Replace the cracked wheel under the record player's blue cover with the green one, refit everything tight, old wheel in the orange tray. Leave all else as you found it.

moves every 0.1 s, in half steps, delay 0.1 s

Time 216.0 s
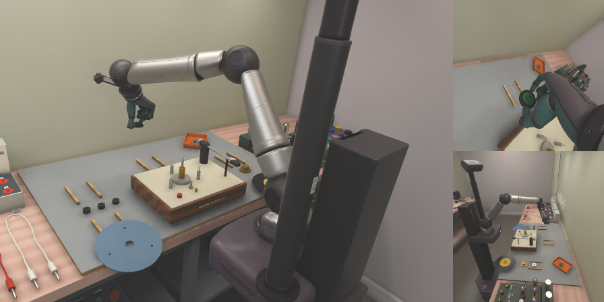C524 R438609525499600500534500594024t516521607i517574608m506545563r490542556l478541551e515538474

R564494465499574498500
R546496477499552498500
R525498487499528498500
hold
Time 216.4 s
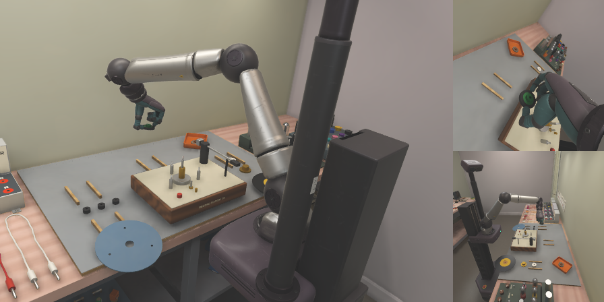C524 R447608520499600501567500574024t516521607i517574608m506545563r490542556l478541551e514537471

hold
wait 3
R503500500
hold
Rt502509497r500501499
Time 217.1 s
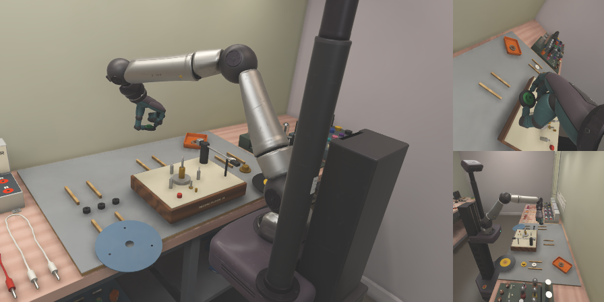C524 R448608519500600500569500573024t516521607i517574608m506545563r490542556l478541551e514537471

R503500500
hold
hold
B496500500
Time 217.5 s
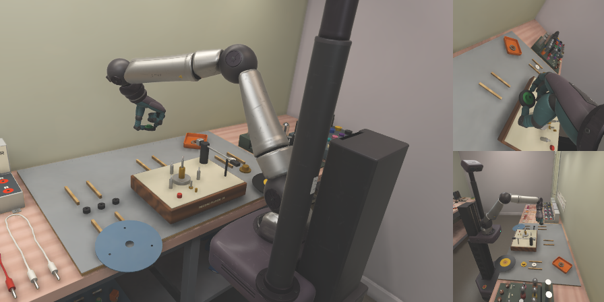C524 R448608519500600500569500573024t518521607i517574608m506545563r490543556l478541551e514537472

B487498500
B473496500
B460494500
B448493500
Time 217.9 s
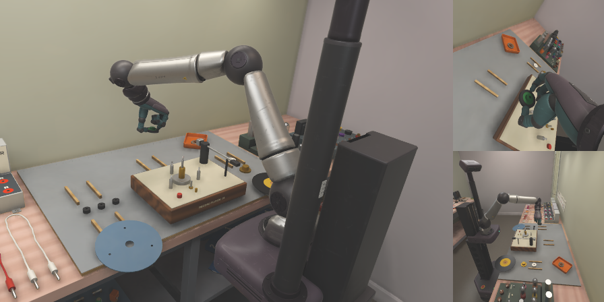C524 R453608515500600500569500573024t518521607i517574608m506545563r490543556l478541551e518537468

B441492500
B437492500
B438492500
B441492501
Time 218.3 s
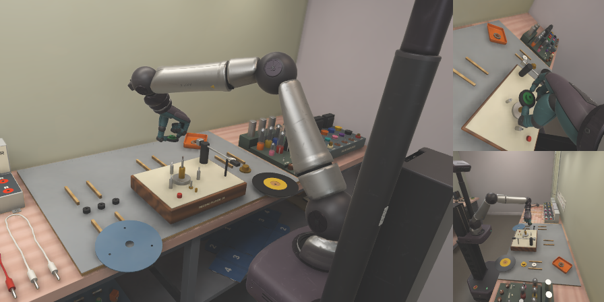C524 R472608498500600500569500573024t518521607i517574608m506545563r490543556l478541551e535537453

B448493501
B458494500
Rt499508498i501490496 B471496500
B485498500
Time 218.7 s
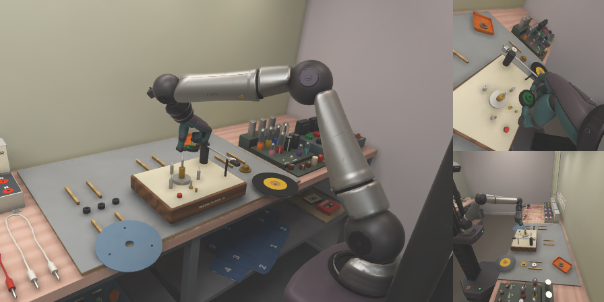C524 R488608484500600500569500573024t518521607i517574608m506545563r490543556l478541551e552538438

hold
hold
hold
hold
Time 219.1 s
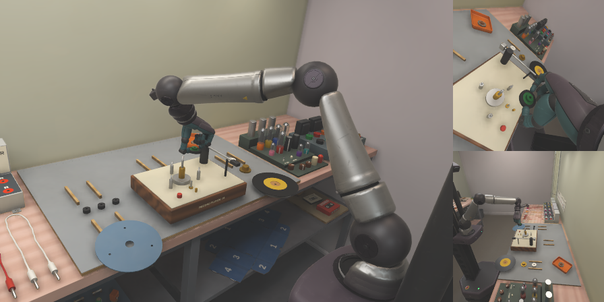C524 R488608484500600500569500573024t517521607i516574608m506545563r490543556l478541551e555538435

hold
hold
hold
hold
R503504500
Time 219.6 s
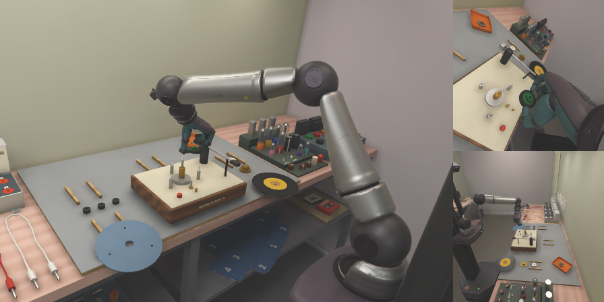C524 R489608483500600500569500573024t517521607i516574608m506545563r490543556l478541551e555537435

R503516500e498518501
R504534499e498536501
R504552499e498552501
R503560497e498558501
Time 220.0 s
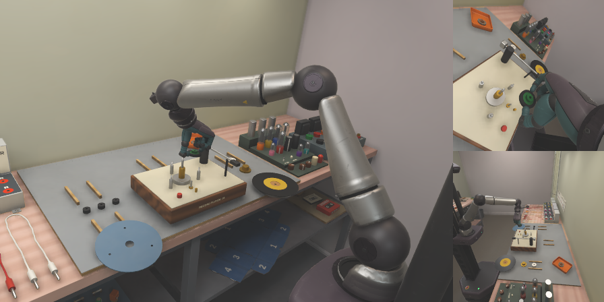C524 R489612483500600500569500573024t517521607i516574608m506545563r490543556l478541551e555540436

R502560499e497558503
R503556500e498556501
R503552500e498554501
R503546500e500552500
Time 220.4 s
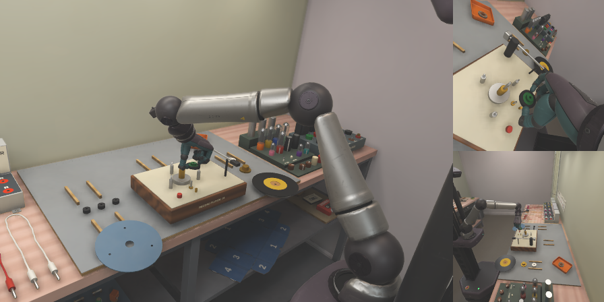C524 R489622483500600500569500573024t517521607i516574608m506545563r490543556l478541551e555549436

R503534500e500548497
hold
hold
hold
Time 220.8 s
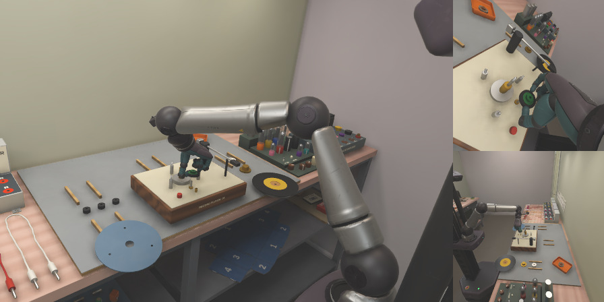C524 R489628483500600500569500573024t517521607i516574608m506545563r490543556l478541551e555557435

hold
hold
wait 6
R500514500500512500500
R498528501500524500500
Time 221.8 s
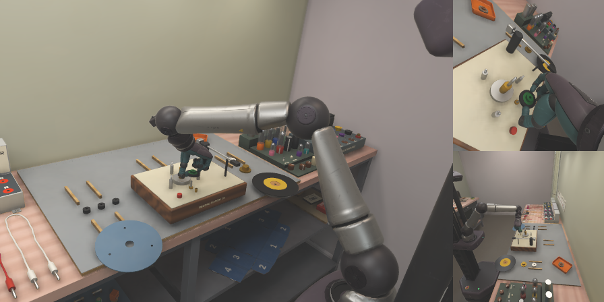C524 R489628483500600500569500573024t517521607i516574608m506545563r490543556l478541551e555557435

R498536501500528500500
R500530503500522500500
R503524500500514500500
R503520500
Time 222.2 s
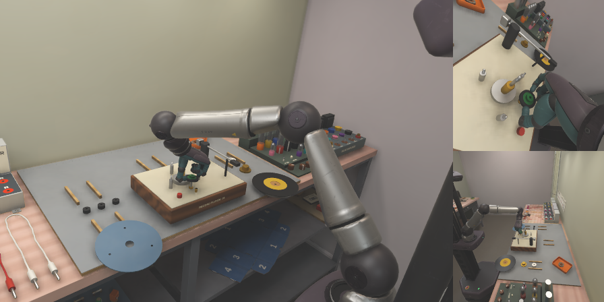C524 R488633484500600500578500563024t517521607i516574608m506545563r490543556l478541551e551561437

R503520500
R503522500
R503524500
R504526499
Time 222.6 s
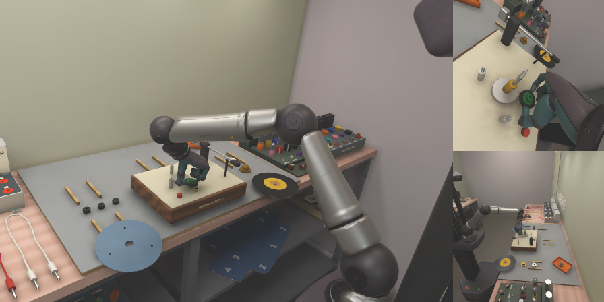C524 R488637484500600500580500561024t517521607i516574608m506545563r490543556l478541551e550563438

hold
R502512499
hold
hold
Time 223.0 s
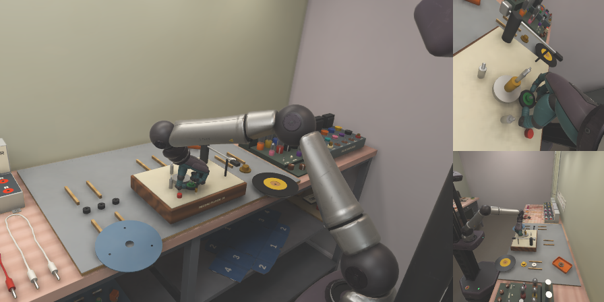C524 R488640484500600500580500560024t517520607i517573607m506545563r490543556l478541551e549564439

R503498500500500500500
hold
Rt499510497
hold
Rt499508498i501493498
R502500499500502500500t500503499i500497499
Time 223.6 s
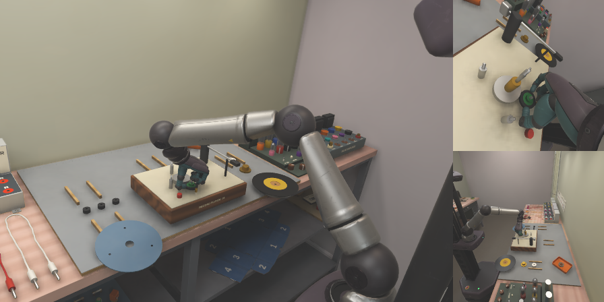C524 R488640484500600500580500560024t516520607i517574607m506545563r490543556l478541551e549564439

R502502499498504501500t501499500i500501500
Rt500497500i499503500
R502502499t499495501i499505502
R502500499500502500500
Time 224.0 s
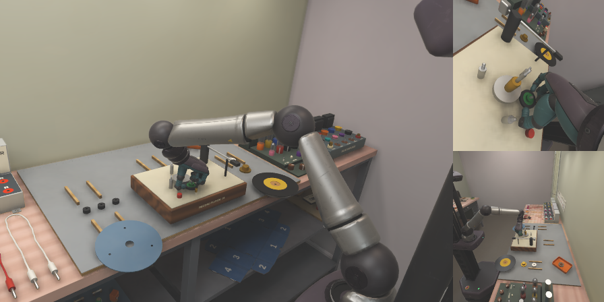C524 R488640484500600500581500559027t517518607i516576607m506545563r490543556l478541551e549564439

Rt500497501m500500501r500500501l500500501
Rm500499505r500498504l500500503
Rm500498507r500497505l500499503
R503482500m500498508r500498506l501498505
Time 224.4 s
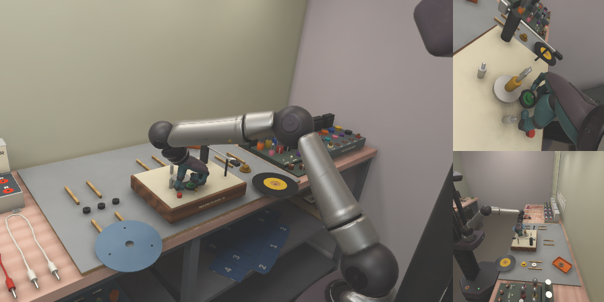C524 R488640484500600500581500558032t516514608i516579609m506544566r490541558l478541553e548565439

R503460500t499500500m500500506l500499503
R498442491501492502500m500500504l500500503
R493436480500482500500r500500502l500500502
R482444460500464500500m500500501r500500502
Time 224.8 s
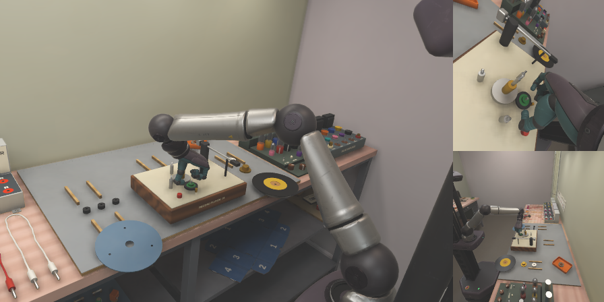C524 R488634483500600500580500560032t515514608i516579609m506543573r490540563l478540557e549563438

R471454443500450500500r500500502l501500501
R466464434500442500500r500500502l501500501
R467470436500444500500
R477478454500458500500l500499501
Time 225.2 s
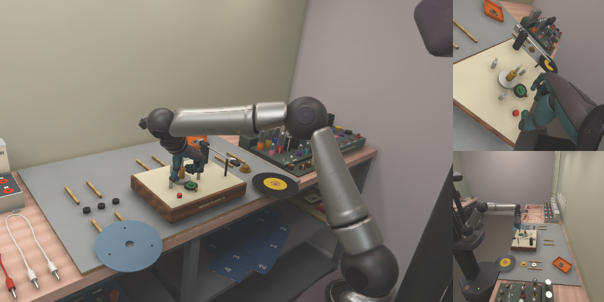C524 R483626474500600500560500580032t515514608i516579609m506543574r490540566l479540559e553557433

R489488475
hold
hold
hold
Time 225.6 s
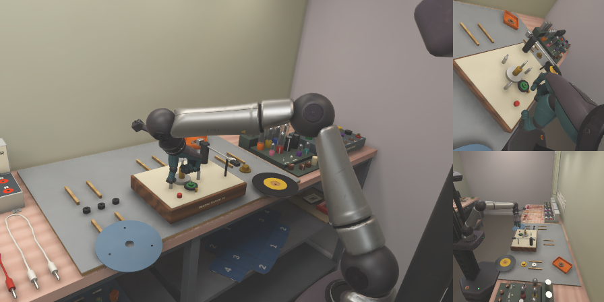C524 R480624469500600500548500588032t515514608i516579609m506543574r490540566l479539560e555554430

hold
Rt501499503i500503504m500500503
Rt502494510i501510512m499503518
R503498500t501485515i504519515m498517539
Rt499478511i506518510m499548545
Rt501482505i505511504m501558530
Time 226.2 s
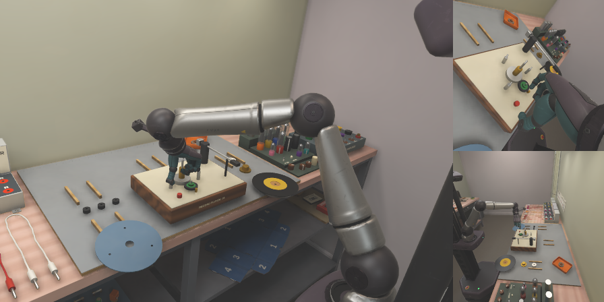C524 R480624469500600500548500588047t517507619i517591621m505546596r490540566l479539560e555554430

Rt499489500i504504501m502539510
Ri503504499m501520500
hold
Rt499503501i501498501m500496500
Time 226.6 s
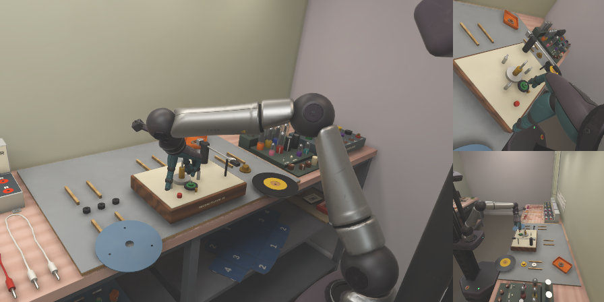C524 R480624469500600500548500588096t516488623i523604625m506602626r490540566l479539560e555554430

R503502500t499511501i500489500m500488500
R503504500m500488500
R503508500t500512500i500491499m500488500
R503508500t500511500i500490500m500488500
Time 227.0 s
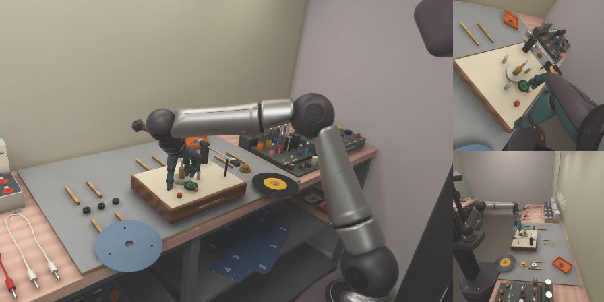C524 R480625470500600500548500588081t515497625i523593626m506594625r490540566l479539560e555554430

R503510500t500512500i500488500m500488500
R503508500t500512500i500488500m500488500
R503508500t500511500i500488500m500488500
R503508500t500510500i500489500m500490500
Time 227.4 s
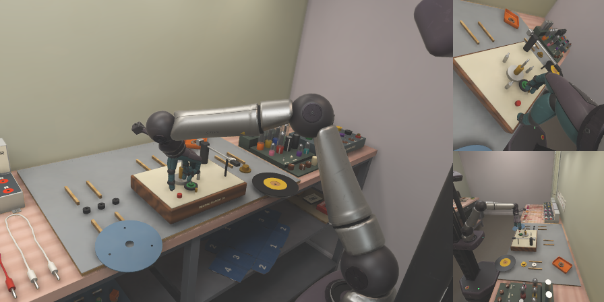C524 R480626470500600500548500588053t515511624i523580625m506579626r490540566l479539560e555554431

R503510500t500510500i500495500
R503510500t500500499i500498500m500498500
R503508500t500504499i500495499m500496499r500500498l500500499
R503508500t500499500i500499500m500499500r500501500l501500500
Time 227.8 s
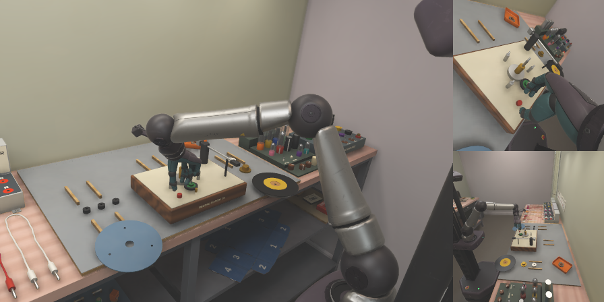C524 R480628470500600500548500588033t515522624i523571626m506570626r490540566l479539560e554555431

R502508499t500505500i500498500m500498500r500500499
R502510499t500501500i500501500m500501500r500500501l500500501
R502510499t500502500i500499500m500500499
R503508500i500501500m500501500
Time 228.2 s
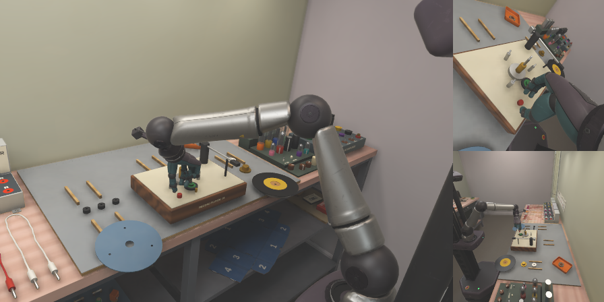C524 R480630470500600500548500588029t515524624i523568625m506568625r490540565l479539560e554555431

R503508500
R503508500
R503510500
R503510500
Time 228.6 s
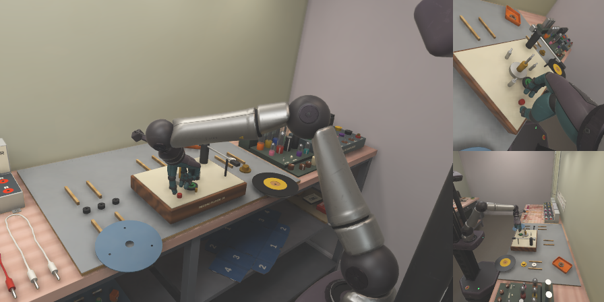C524 R480632470500600500548500588029t515525624i523569625m506569625r490540566l478539560e554556432

R503508500
R503508500
R503508500
R503510500
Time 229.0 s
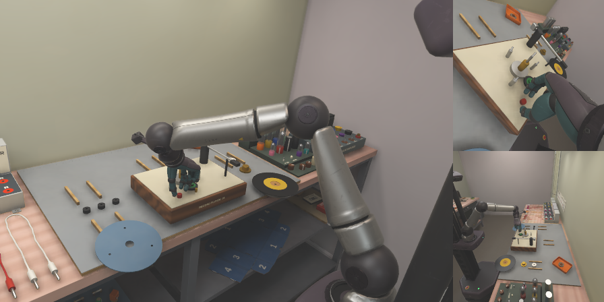C524 R480634470500600500548500588029t515525624i523569625m506569625r490540566l478539560e553556432

R503510500
R502508499
R502508499
R502506499498502501500t500503500i500497500m500497500
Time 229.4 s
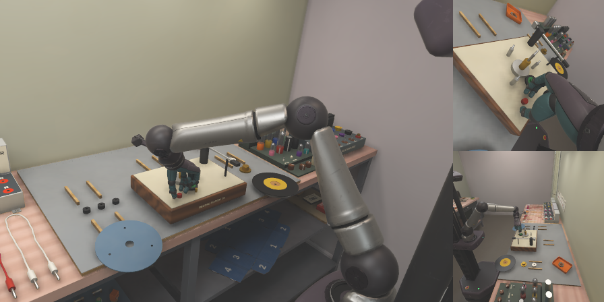C524 R480635470500600500548500588029t515525624i523569625m506569625r490540566l478539560e553557433

R503506500t500506500i500494500m500495500
R503502500498500501500t500504499i500498499m500498499r500500499l500500499
R503502500500498500500t500503500i500495500m500495500r499500500
Rt500502500
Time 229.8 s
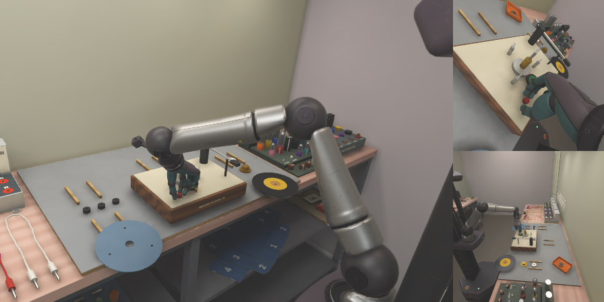C524 R480637470500600500549501587020t515529624i523565625m506565625r490540566l478539560e553557433

Rt500502501l501500500
Rt500503501i500496500m500496500
Rt500503500r501500500
R504498499i500498500m500499500
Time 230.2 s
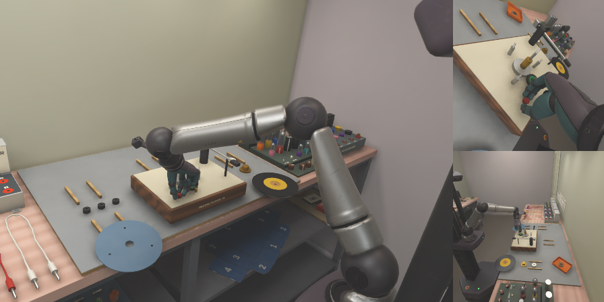C524 R480637470500600500548500588014t515531625i524561625m506560625r489540566l479539559e553557433

R504478499t500507498i500497499m500497499r500500499l500500499
R504452502t500511497i499495498m500495498r500500497l500500497
R511436517501502502500t500509498l501500497
R524436538501506502500t500508498m500494498r500500497
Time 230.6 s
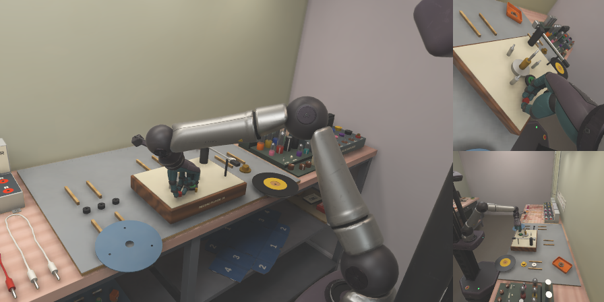C524 R480634470500600500548500588009t516535624i524558625m506559625r490540565l479539558e553556432

R536456561500510500500m500494497r500500497l501501497
R543476576500514500500
R538500567500512500500r500500497l500500498
R528516547m500495498r500500497l500500498
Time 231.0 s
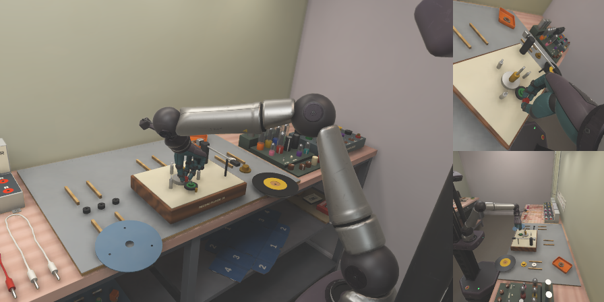C524 R484626478500600500552500585008t516534624i523557625m506558625r490540561l479540554e557555433

R516518523
R508512509
Rt500509497r500501498l500501499
hold
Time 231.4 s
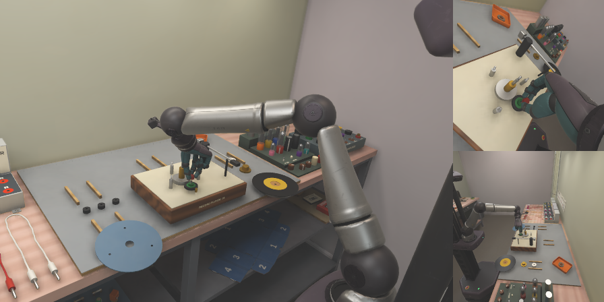C524 R488628484500600500555500584008t516534624i523557625m506559625r490540558l479540553e558556435

hold
R500502500m499494497r499501499l500501499
R500506500t500509497
R500508500r499502499
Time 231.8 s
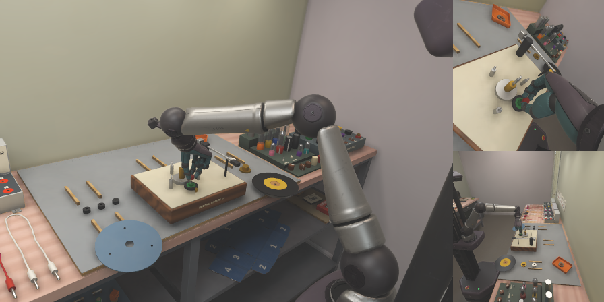C524 R488628484500600500555500584008t516535624i523557625m506559625r490541557l478541551e558556435

R500508500
R503508500
R503508500
R503510500
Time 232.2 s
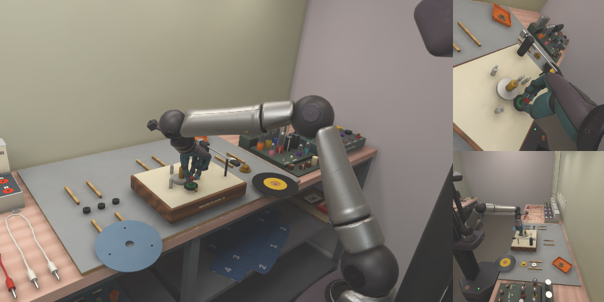C524 R487630485500600500555500584008t516535624i523557625m506558625r490542556l478541551e557557436

R503512500
R502510499
hold
hold
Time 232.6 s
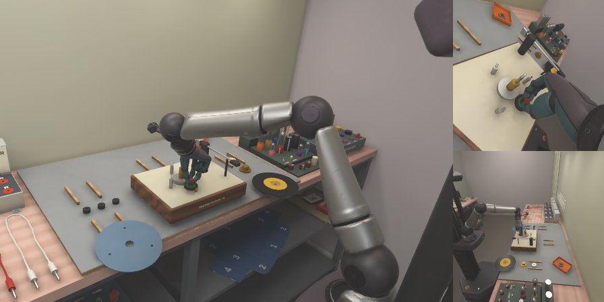C524 R487632485500600500555500584008t516535624i523557625m506558625r490543556l478541551e557557436

hold
R502498499500504500500t500505499i500498500m500497499
R502498499500506500500t500499500i500499500m500499500
R502498499500506500500t500498500i500502500m500502500
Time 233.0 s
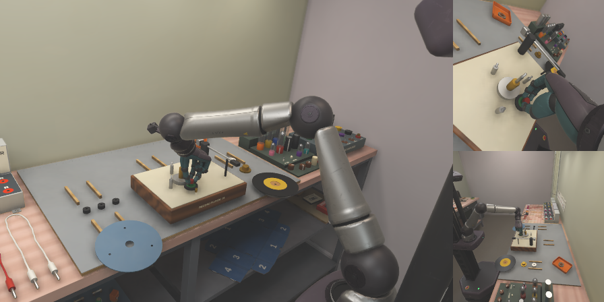C524 R487632485500600500556500583009t515535624i523557625m506559625r490543556l478541551e557557436

Rt500496500i500504500m500504500
Rt500490500i500512500m500511500r500499502l500499501
R504496502i500512500m500512500r501497503l501497503
R509482505495504504500i500508500m501507500r500498506l501498505
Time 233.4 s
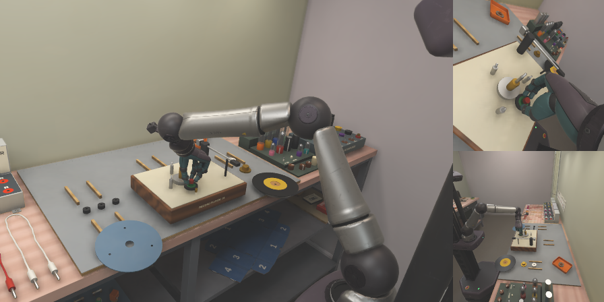C524 R487632484500600500557500582024t515527624i523565625m506567625r490542557l478541552e556558436

R516466513491508508500t500497500r500499504
R529470523482518515500r500500503l500500502
R538486530474524522500r500500502l500501503
R537504529475522521500r500500502
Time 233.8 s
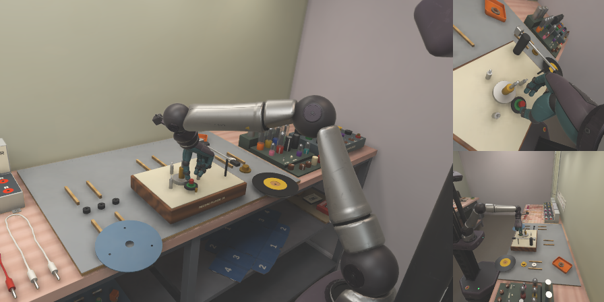C524 R490628487495600494562508578033t515523624i523570625m507571625r490540562l478539556e559557437

R525514521483514514500r500500502l500500502
R512518508492508506500r500500502l500500501
R505520503r500500502
R503520500l501500501
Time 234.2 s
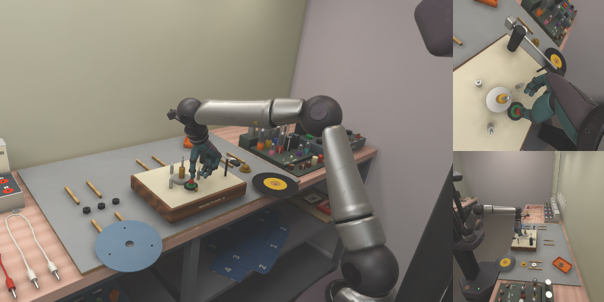C524 R493630490486598485568521571033t515523624i523570625m507571625r490540565l478540559e564557441

R504520499
R503526497
R500532497
hold
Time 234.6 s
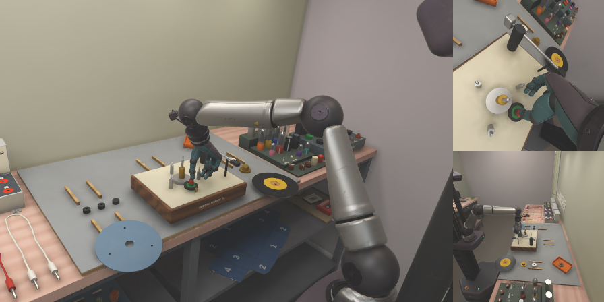C524 R494631490484598485568522570036t515520624i523570625m507571625r490540566l479539559e564557441

Rt501504501
hold
Rt501505501
hold
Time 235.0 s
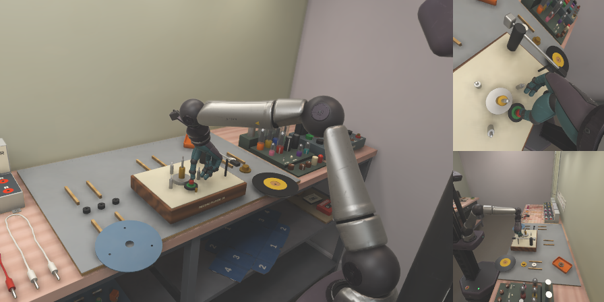C524 R494631490483597484568523570036t514520624i523570625m507571625r490540566l479539559e565558442

R499524493t501506500i500498500m500498500
R501504494t501506499i500499500
R499478493502498493500t501510498i500497499m500496499r500501498l500500498
R494450487506496492500t501513497i500496499m500495498r500500497
R488430473514492491500t501510498i500496500r500500497l501500497
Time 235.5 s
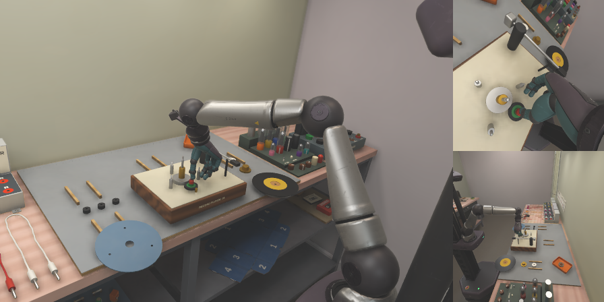C524 R493631490484597484568523570030t515524624i523569625m507569625r490540565l479539559e564558442

R469436435527482485500t500506499i500497500m500497500r500500497
R445456397540472477500t499492502i500503501m500503502r500500502l500500502
R427474366552464469500r500501503l500500502
R418482352557460465500
